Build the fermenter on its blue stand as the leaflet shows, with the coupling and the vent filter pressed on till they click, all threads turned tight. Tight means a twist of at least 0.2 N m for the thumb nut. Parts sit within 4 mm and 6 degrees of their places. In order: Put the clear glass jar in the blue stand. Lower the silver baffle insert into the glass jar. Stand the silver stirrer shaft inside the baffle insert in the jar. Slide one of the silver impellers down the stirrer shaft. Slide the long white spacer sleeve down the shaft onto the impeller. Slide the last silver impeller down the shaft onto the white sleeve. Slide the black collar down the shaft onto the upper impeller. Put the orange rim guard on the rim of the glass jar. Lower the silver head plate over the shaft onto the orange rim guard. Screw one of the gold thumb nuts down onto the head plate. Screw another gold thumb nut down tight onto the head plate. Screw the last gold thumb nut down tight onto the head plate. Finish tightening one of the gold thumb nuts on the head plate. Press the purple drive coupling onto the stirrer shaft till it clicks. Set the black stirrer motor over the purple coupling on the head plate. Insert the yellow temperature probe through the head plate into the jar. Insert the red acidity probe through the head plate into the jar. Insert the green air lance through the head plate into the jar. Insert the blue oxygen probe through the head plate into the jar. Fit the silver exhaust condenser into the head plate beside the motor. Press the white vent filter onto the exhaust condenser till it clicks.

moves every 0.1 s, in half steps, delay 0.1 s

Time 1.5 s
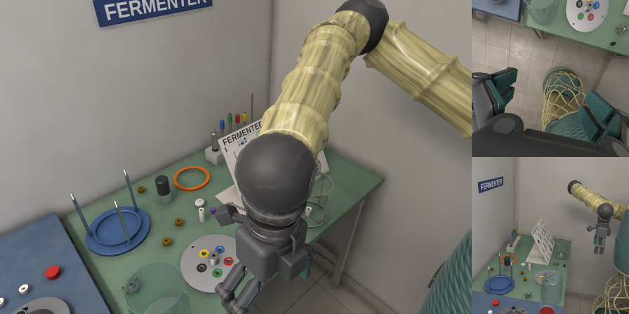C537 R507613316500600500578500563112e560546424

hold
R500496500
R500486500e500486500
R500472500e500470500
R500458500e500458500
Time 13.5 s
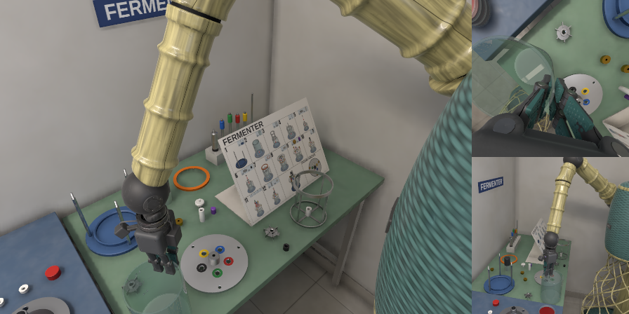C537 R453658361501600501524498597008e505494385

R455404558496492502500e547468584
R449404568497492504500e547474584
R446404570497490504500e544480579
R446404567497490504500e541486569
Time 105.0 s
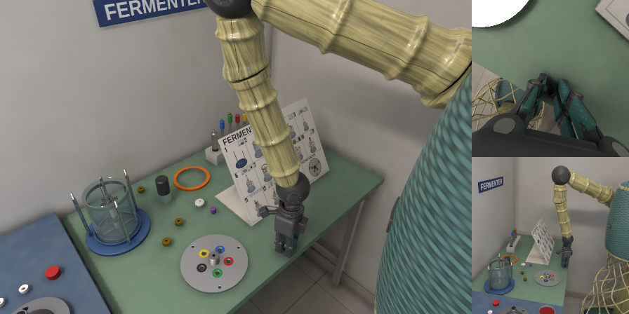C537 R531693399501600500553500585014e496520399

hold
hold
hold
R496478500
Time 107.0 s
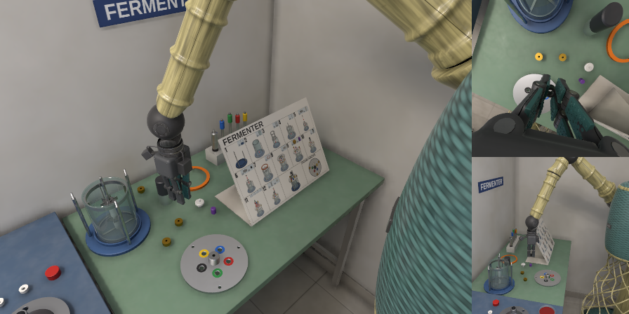C537 R452649411501600499555500583013e515489404

R386448517e485522501
R385448520e479528499
R386450517e475536499
R386450517501502502500e471542496
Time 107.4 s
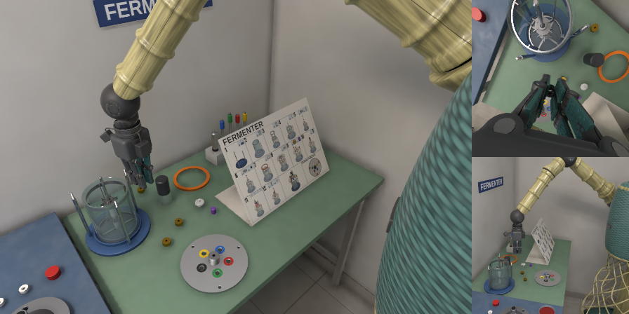C537 R427637415501600499556500583013e511494404

R391456515e468550494
R404462515e470548495
R423470512e473544496
R450482507
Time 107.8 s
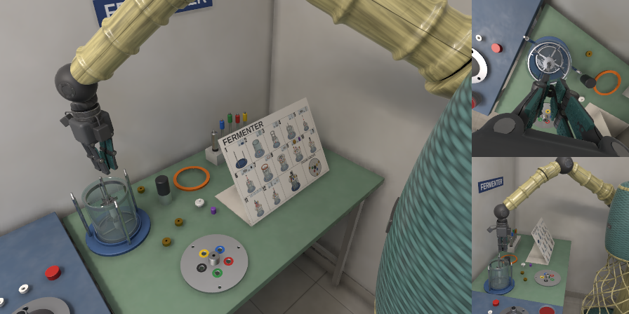C537 R405628418501600499557500582013e505504404

R472492503
R489496501
hold
hold
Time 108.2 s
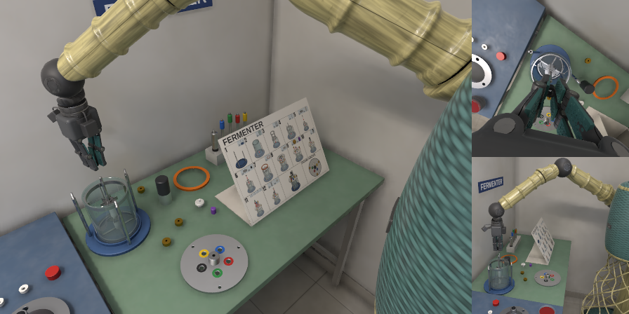C537 R399627419501600500557500582013e502509403

hold
hold
R502522499
R502544499
R502552499
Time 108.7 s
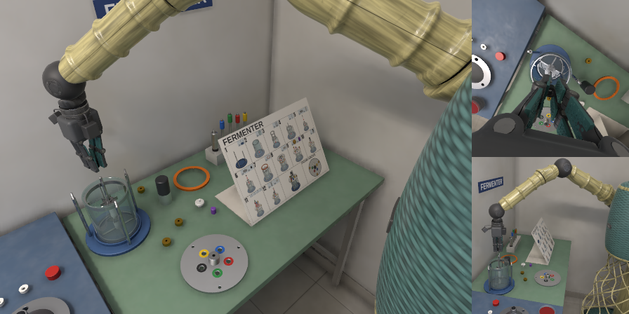C537 R400630419501600499557500582013e502510403

R500542500
R502532499
R502524499
R500512500
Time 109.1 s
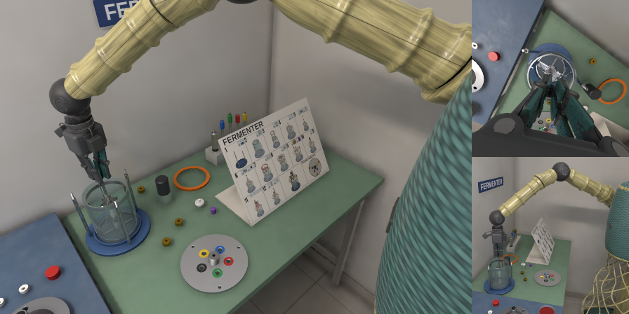C537 R400638419501600500557500582013e499515404

hold
hold
hold
R502518499
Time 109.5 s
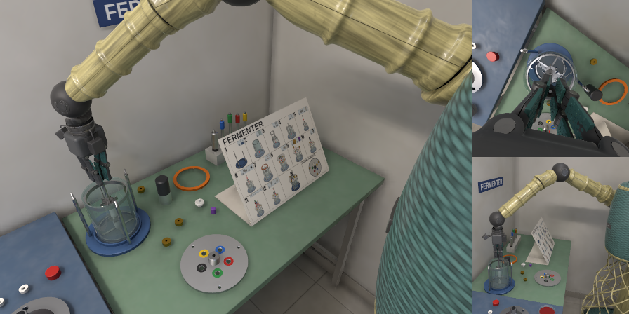C537 R400639419501600500557500582013e499516404

R500540500
R499560498
R499566498
R502562499
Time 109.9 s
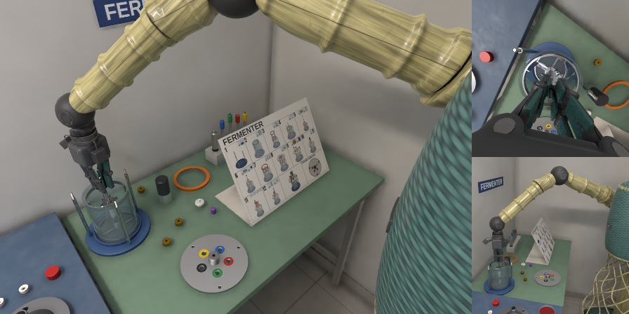C537 R400649419501600499557500582013e497521404

R500550500
R500534500
R502520499
R502510499
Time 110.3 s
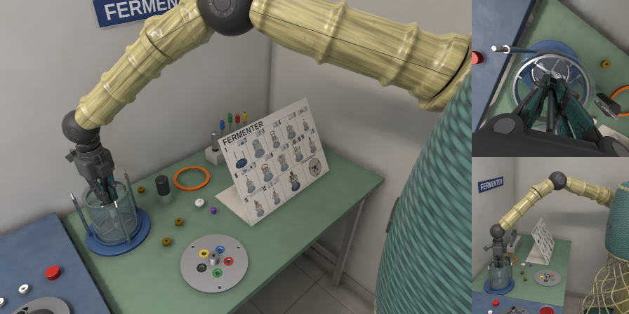C537 R400659419501600499557500582013e495529404

hold
hold
R500500500
hold
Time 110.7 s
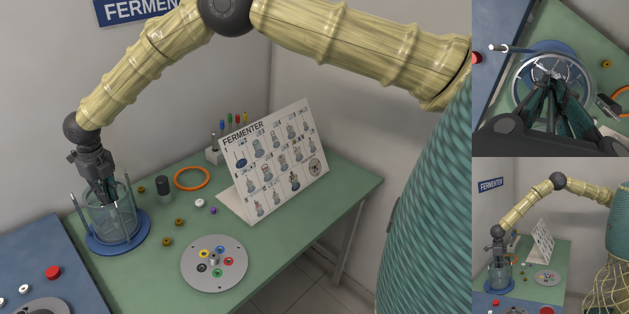C537 R400659419501600500557500582013e495529404

hold
hold
R500500500500500500515
hold
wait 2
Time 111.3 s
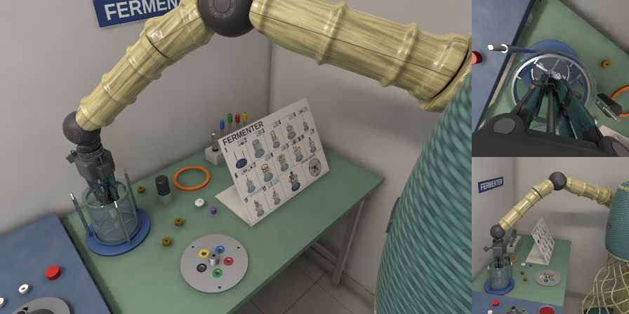C537 R400659419501600499557500582028e495529404

R500492500
R499474498
R501448497
R502420499
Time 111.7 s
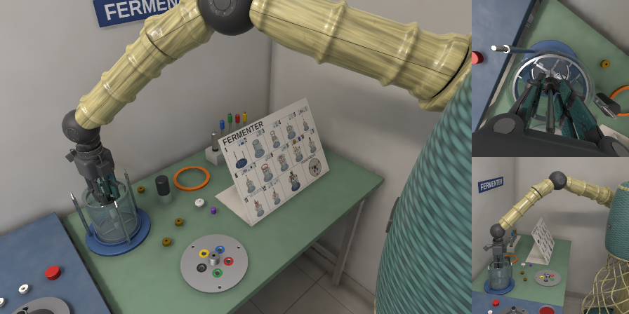C537 R400657419500600500557500582028e495527404

R504400504500502500500
R509400509
R518416518499502498500
R527446531499504498500
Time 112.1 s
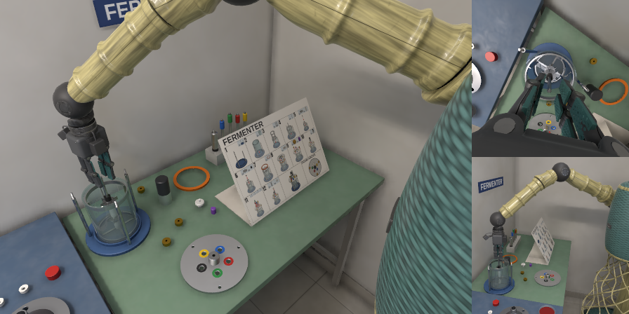C537 R401638420500600500558500582028e500514403

R542478548500508500503
R558506567500510500500
R570526581500512500500
R576542585499514498500e530496559
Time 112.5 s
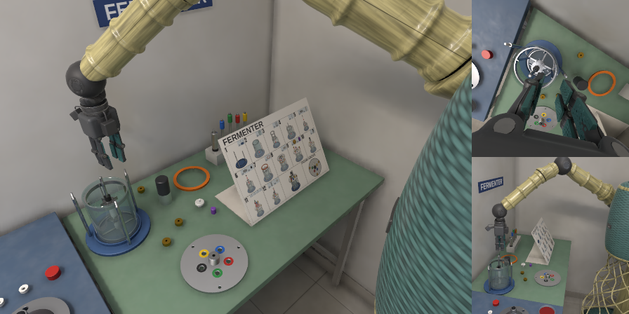C537 R409631430500600500562500579031e506505408

R577550587499514498500
R574560586502512499500
R571568579502512499503
R569574575500512500500
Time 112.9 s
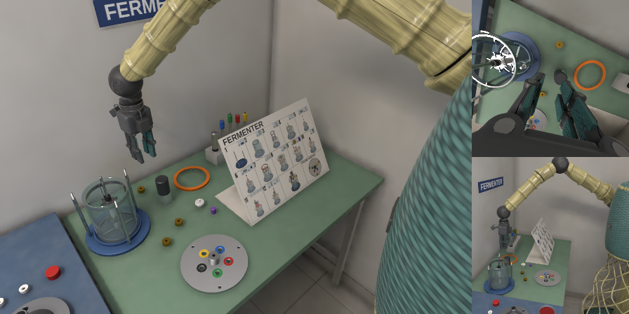C537 R426642448500600499569500572031e512505421

R565574577500510500504
R567578576500510500500
R566578574502512499500
R565578572502512499500
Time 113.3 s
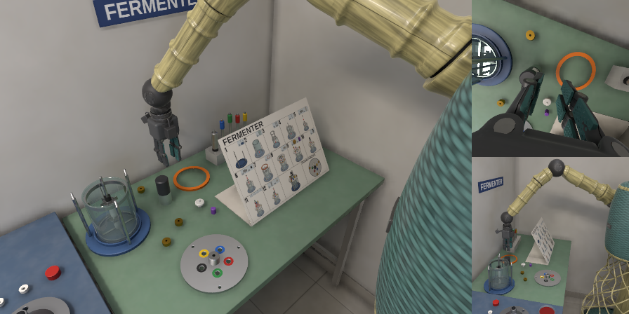C537 R438656462501600499574500567035e515513432

R563578571500510500500
R563578571500510500500
R560574566502510499503e521554550
R549560554503508501500
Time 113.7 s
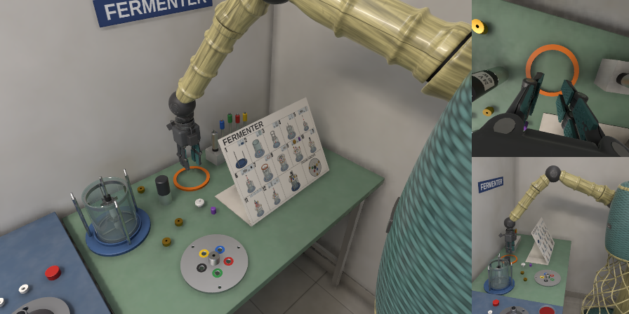C537 R454676480501600499580500560035e519524444

R536544540501506502500
R523526524500504500500
R511514513
R504506503
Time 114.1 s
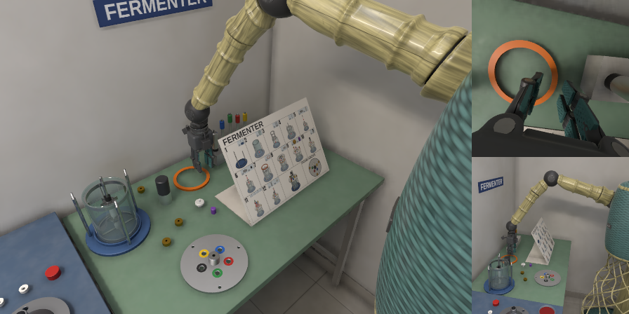C537 R462686490501600499583500556038e523532451

hold
hold
hold
R500514496500500500497
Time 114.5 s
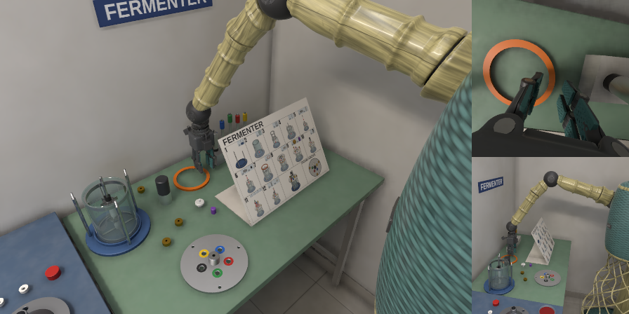C537 R463687490501600499583500556038e523533452

R501528493
R501530493500500500492
R501520497
R501510497
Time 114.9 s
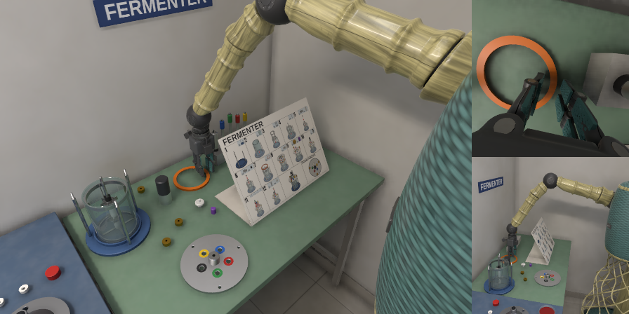C537 R463691489501600499583500556028e522536452

hold
hold
R500500500502500499483
hold
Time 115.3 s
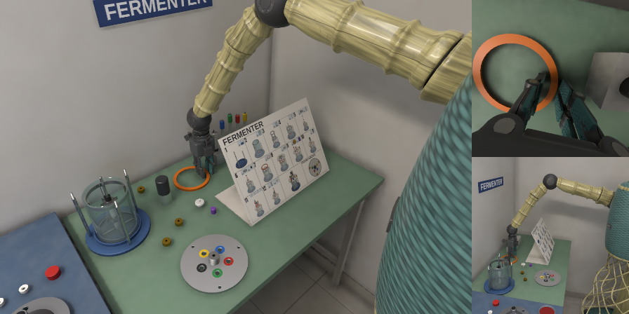C537 R463693489501600499583500556029e522537452

hold
hold
hold
hold
R498476496
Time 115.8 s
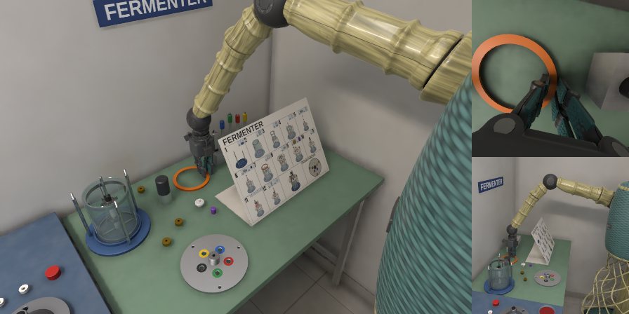C537 R463693489501600500583499556016e521537451

R496450493
R491418487500502500500
R488396481
R482378478500502500500
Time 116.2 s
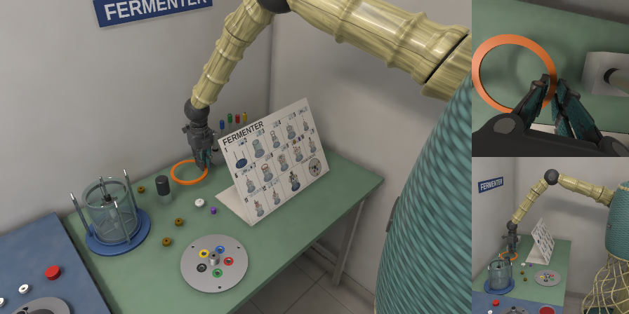C537 R462681487501600500584499555016e522529449

R478376469498504501500
R465388453498506501500
R452404437499506498500
R439416423499508498500e482446437
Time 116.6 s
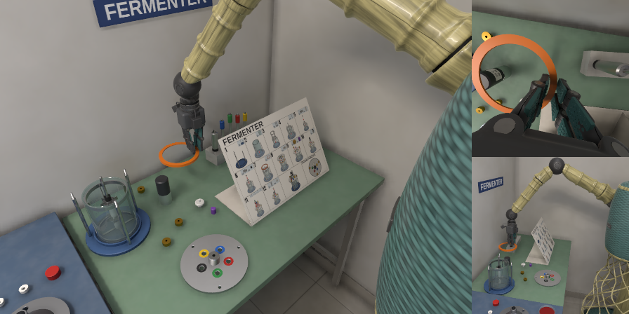C537 R456656479500600500585500552016e524509441

R434420412500508500500e480452434
R433426411500508500500
R432432409500508500500
R426442405498510501500
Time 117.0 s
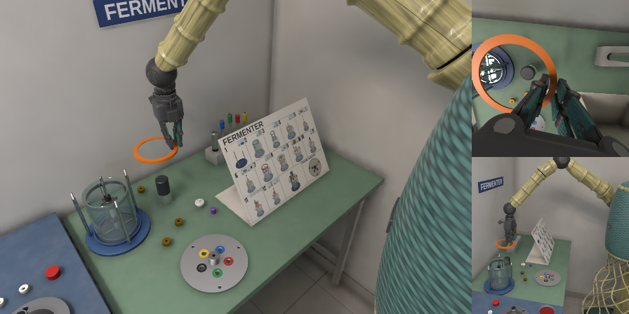C537 R442639461501600500588499547016e520498426

R424452402498510501500
R423462400500510500500
R425474399500510500500
R430490405498508501500
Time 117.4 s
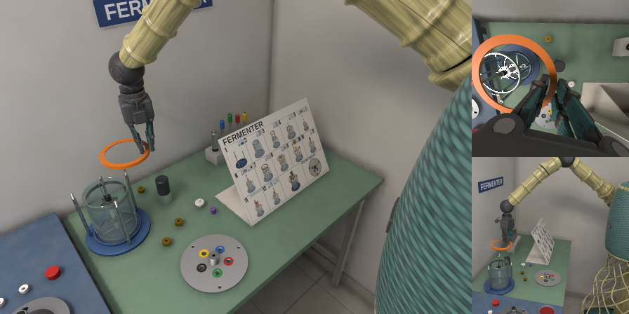C537 R428630443501600500591499541016e513495409

R440504421498508501500
R459528449
R477552471
R489572488501502502500e477546507
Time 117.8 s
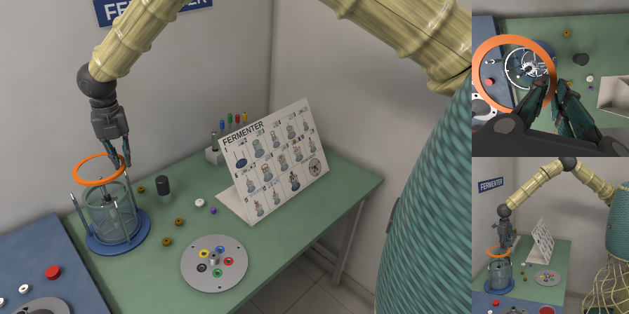C537 R415631426501600500593499536016e505500397

R496574496501502502500e479546511
R499558498
R500532500
R500510500
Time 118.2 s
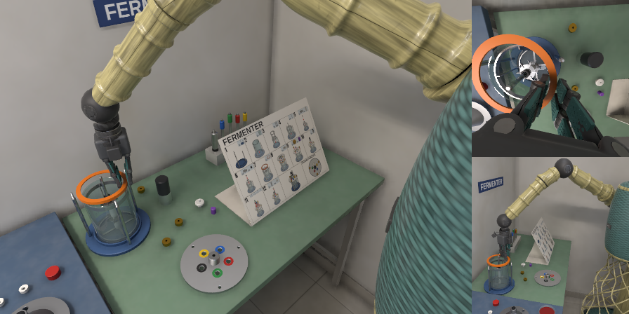C537 R413647424501600500594499535016e500509399

hold
hold
hold
R501510502
R502520504501500497500
